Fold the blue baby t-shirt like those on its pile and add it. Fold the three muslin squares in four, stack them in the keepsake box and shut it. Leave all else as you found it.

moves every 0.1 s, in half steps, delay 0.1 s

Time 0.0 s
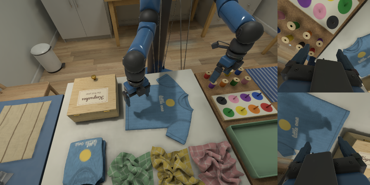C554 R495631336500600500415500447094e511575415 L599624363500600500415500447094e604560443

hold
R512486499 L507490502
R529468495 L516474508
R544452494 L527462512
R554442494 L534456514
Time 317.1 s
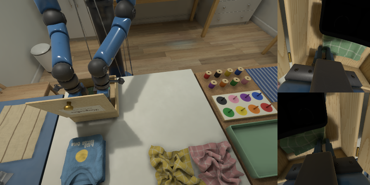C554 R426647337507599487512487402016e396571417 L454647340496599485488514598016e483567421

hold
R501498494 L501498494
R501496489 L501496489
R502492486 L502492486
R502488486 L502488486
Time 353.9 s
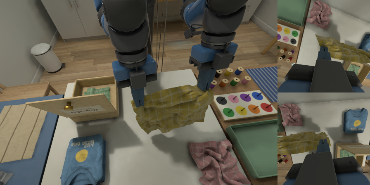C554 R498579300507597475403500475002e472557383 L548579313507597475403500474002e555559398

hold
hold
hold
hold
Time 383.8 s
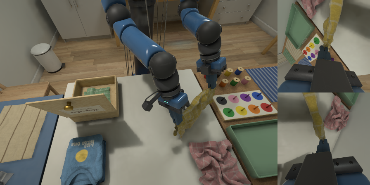C554 R533615300531588465559453434002e478560391 L578615340532588465441547566002e563574440

R477534525 L476536528
R470526533 L470526533
R463520541 L465520540
R460522546 L460520546
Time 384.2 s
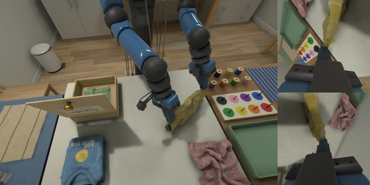C554 R528622305531588465559453434002e474564397 L573622346532588465442547566002e563574446

R458530550 L456530551
R456542551 L456542551
R453552551 L454552552
R453558554 L452558552
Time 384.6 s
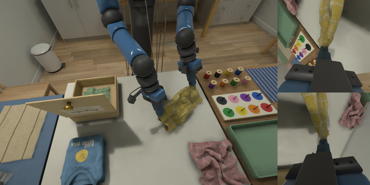C554 R519629316531588465559453434002e467570409 L564629356532588465442547566002e565574454

R454556552 L453556551
R456550548 L458550550
R460542543 L461544545
R463536541 L463536541
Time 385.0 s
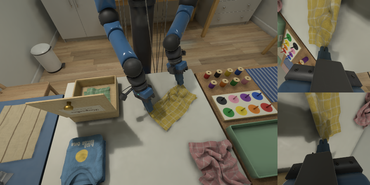C554 R509641327531588465559453434002e461573420 L554641367532588465442547566002e568573459

R471530535 L470528536
R476524528 L476522528
R487512515 L487514515
hold
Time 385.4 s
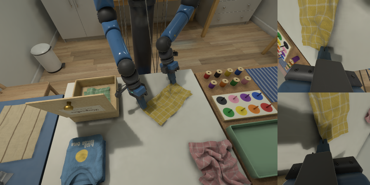C554 R502648335531588465559453434002e458574428 L547648375532588465442548566002e571573459

R500500500
hold
R500500500500500500514 L500498500500500500514
hold
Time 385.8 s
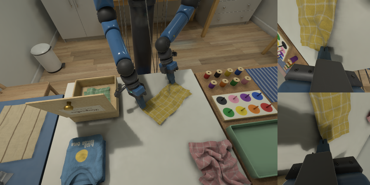C554 R501648335531588465559453434002e458574428 L546649376532588465442547566002e571573459

hold
L500500500
hold
hold
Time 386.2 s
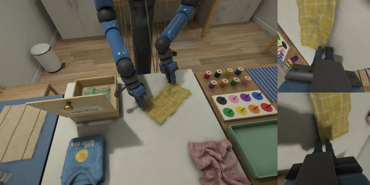C554 R501648335531588465559453434016e458574428 L546648376532588465442547566016e571573459

R498500501
R496496505 L495496504
R493492508 L492492509
R490486510 L491486512
R490480510 L490480510
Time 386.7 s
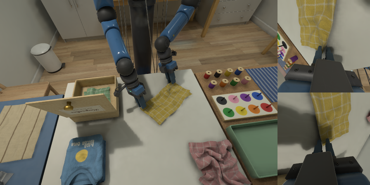C554 R501648336531588465559453434016e457574430 L545648376532588465442547566016e572573459

R493464508 L493464508
R498450504 L498452504
R498446501 L498446501
R498452501502502499503 L500450500500502500503
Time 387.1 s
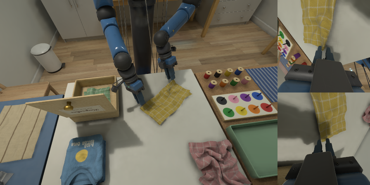C554 R499640338531588465558453434016e456574433 L544640378532588465442547566016e573572461

R500468503509514498500 L506466495507514500500
R502484506513526497506 L516482488515526496505
R507492510516532498500 L529490478516532495500
R510496513518534497503 L537492469518534497508
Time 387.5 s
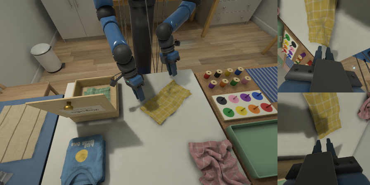C554 R499633339529590466551456426022e456574434 L545632377529590467449544574016e573572462

R511496514519534495500 L544494462518534497500
R512496516519534495500 L547494456516534495503
R513496517518534497500 L546496455516534495500
R513498517518532497505 L542496453518534497503
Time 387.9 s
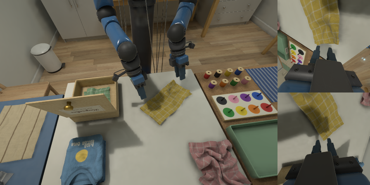C554 R501632342523593473528467410025e457574432 L555631369523593472471534590027e568573461

R516498518518532497500 L533496454519534495500
R517500519518534497503 L523498455516534495500
R519502518516536498500 L509500456514536499500
R520502520514536502500 L498502454514536505505
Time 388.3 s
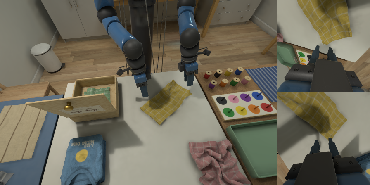C554 R505631346519596480503479402033e458574430 L562631359519596480497522598030e563574450

R525504523512534503500 L485504451514536505500
R529506525512534503504 L476508448514536505500
R533508523512536503500 L470510447512536506500
R533512523511536501503 L467512450513536507504
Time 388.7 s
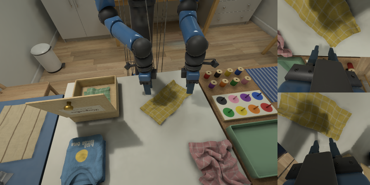C554 R510632350514598484480487403037e460574427 L560632350512598485520512597035e562573436

R533514523511536501500 L465514454513536507500
R530514520512536503500 L467514460512536506503
R527512515512536503500 L470516470512536506500
R523514510511534501503 L474516482512534506500
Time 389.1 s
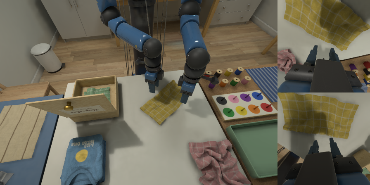C554 R517635355507599491452495413040e464573424 L552635338503600494549504587042e560570421

R519516505508526501500 L478518491509526506500
R515520503504516502500 L482522499505516504500
R511524501503510500500 L484524502502510503500
R510528500502510499500 L486526505502510503500
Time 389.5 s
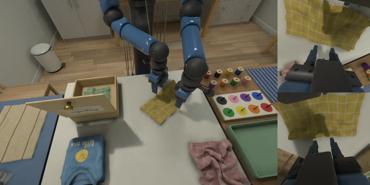C554 R522639357504600496435499424043e468572420 L547640335499600501565500576042e558567413

R510524500500510500500 L490524503502510503500
R507520500500510500500 L491518502502508503500
L496510501501506504500
R500502500
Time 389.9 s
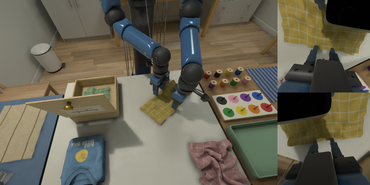C554 R524645357504600496429500429043e470572418 L545645336497600503570500571042e558566411

L501500502500500500500
hold
R502500499 L498500501500500500503
R505502494496498495500 L495502504499498498500
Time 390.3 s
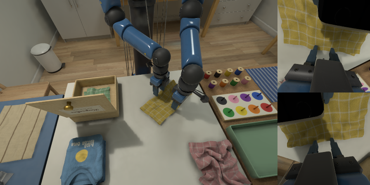C554 R524645357504600496429500430043e470572418 L545645336496600503571500570042e558566410

R507502487491498492500 L492506509498498497504
R507502487489498489500 L490508510498498497500
R506506488489498489500 L492510509
R502512493 L495514504
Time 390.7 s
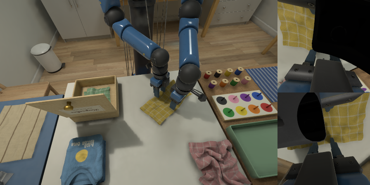C554 R525646355509599491430500429043e468572419 L543647337498600502570500571046e557567412

R500518497 L498518501
R500520500 L502518499
R502516499 L502514499
R500510500 L500508500
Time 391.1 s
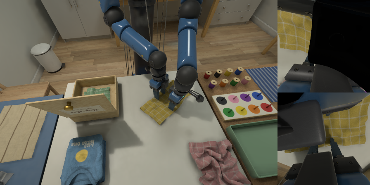C554 R525649354512599488430500428043e468572420 L542650338498600502570500571046e557567412

hold
hold
R500502500500500500494 L501504502500500500493
hold
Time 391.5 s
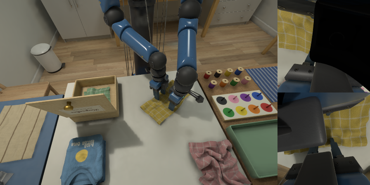C554 R526650354512599488430500428043e468572419 L543651338498600502570500571046e557566411

hold
L500504503500500500504
L498504501500500500508
hold
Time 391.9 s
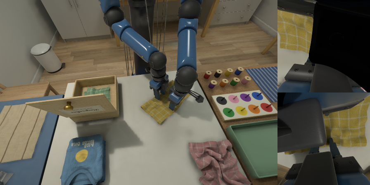C554 R526650354512599488430500428037e468572419 L543651338498600501570500571039e557567412

hold
L501504502
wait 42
R500502500500500500490 L501504502501500502490
R500502500500500500490 L501504502501500502490
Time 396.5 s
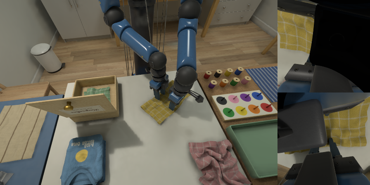C554 R526650354512599488430500428037e468572419 L542651338498600501570500571039e557567412

R500502500500500500490 L501504502500500500490
hold
L498504501500500500490
R500502500500500500492
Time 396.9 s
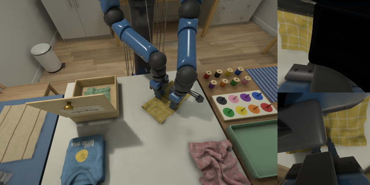C554 R526650354512598488430500428027e468572420 L543651338498600501570500571023e557567412

hold
L501504502
hold
hold
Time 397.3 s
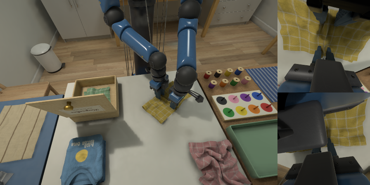C554 R526650354512598488430500428019e468572420 L543651338498600501570500571019e557567412

R500502500500500500497
hold
R498502501500500500492 L501504502501500502490
R497502500500500500492 L501504502501500502490
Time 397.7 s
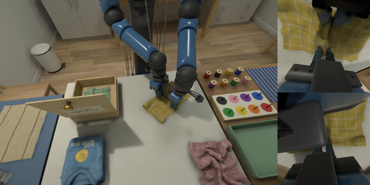C554 R526650354513598488430500428010e468572420 L543651338498600501570501571019e557567412

R500504500500500500495 L500504500500500500490
hold
L501504502500500500493
L501506502503500500495
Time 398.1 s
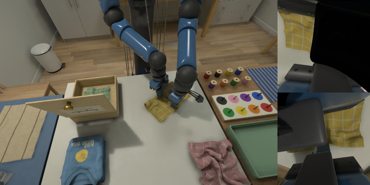C554 R526650354513598488430500428002e468572420 L542650338498600501570501571010e557567412

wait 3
L501506502500500500540
L501506502500500500540
L501506502500500500540
L501506502500498500540
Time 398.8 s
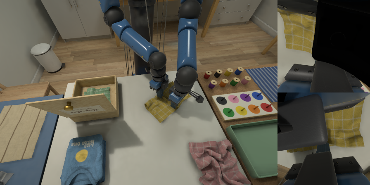C554 R526650354513598487430500428002e468572420 L542650338498600502570500571008e557566411

L501506502500498500539
L501504502500500500500
hold
hold
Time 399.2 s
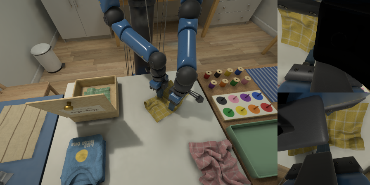C554 R526650354513598488430500428002e468572420 L542651338498600501570501572047e557567411

L502500503
L502490503
L500486500500500500495
hold
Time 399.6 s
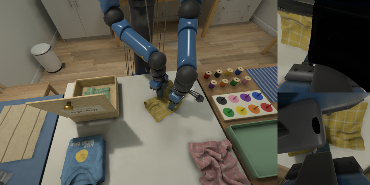C554 R526650354513598488430500428002e468572420 L543650338498600501570500572049e557567412

hold
hold
L500500500500500500496
hold
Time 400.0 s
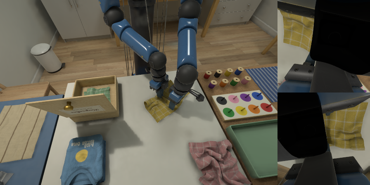C554 R526650354513598488430500428002e468572420 L542649338498600501570500572044e557567413

L498502501
L498506501
L500510500
L502512499
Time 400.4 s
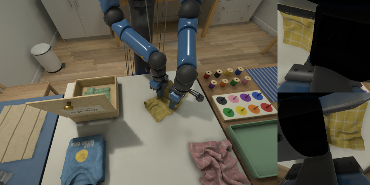C554 R526650354513598488430500428002e468572420 L542649338498600501570500572040e557567413

L502508499
L500504500
L500504500500500500490
L500504500501500502490
L500504500501500502490
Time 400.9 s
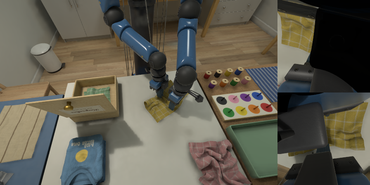C554 R526650354513598487430500428002e468572420 L542651338498600501570500572040e557567412

hold
L501504502500500500490
L501504502500500500490
hold
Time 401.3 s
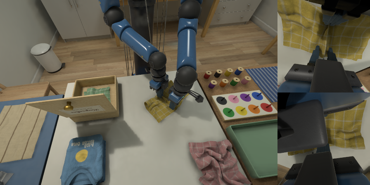C554 R526650354513598488430500428002e468572420 L542651338498600501570500572028e557567412

L500504500500500500497
hold
hold
L500504500501500502491
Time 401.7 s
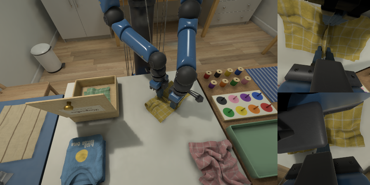C554 R526650354513598488430500428002e468572420 L542651338498600501570500572018e557567412

L500504500501500502491
L501504502500500500495
L501504502500500500495
L500504500500500500495
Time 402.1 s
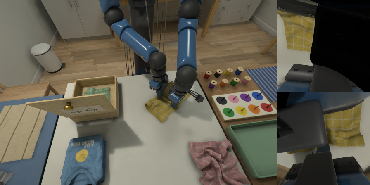C554 R526650354513598488430500428002e468572420 L542651338498600501570501572010e557567412

hold
hold
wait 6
L500498500
L500492500501500502510
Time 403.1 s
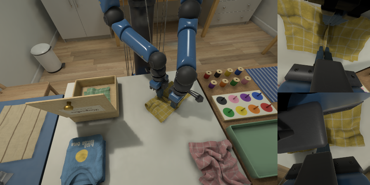C554 R526650354513598488430500428002e468572420 L542650338498600501570500572009e557567412

L500492500501500502503
L501496502500500500511
L504500505
L505498506
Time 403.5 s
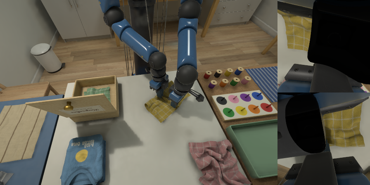C554 R526650354513598488430500428002e468572420 L542649338498600501570501572013e557567413

L506498505
hold
L500504500
L499508498
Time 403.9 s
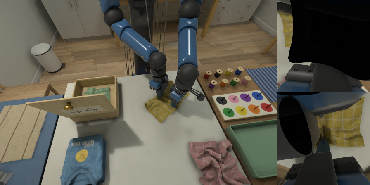C554 R526650354513598488430500428002e468572420 L543649339498600501570501572020e557568414

L499510498
L500508500
hold
L501504502500500500490
hold
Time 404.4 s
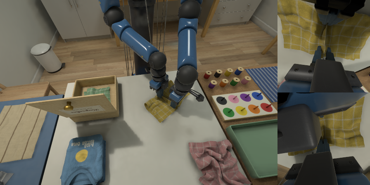C554 R526650354513598488430500428002e468572420 L543651339498600501570501572020e557567413

hold
hold
hold
hold
L500504500500500500495
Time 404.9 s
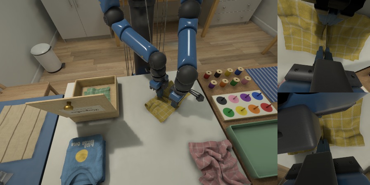C554 R526650354513598488430500428002e468572420 L543651339498600501570501572010e557567413

L500504500500500500495
hold
hold
R500488500502496503500 L501488502502498503500
R498472501505494504500 L501472502505494504500
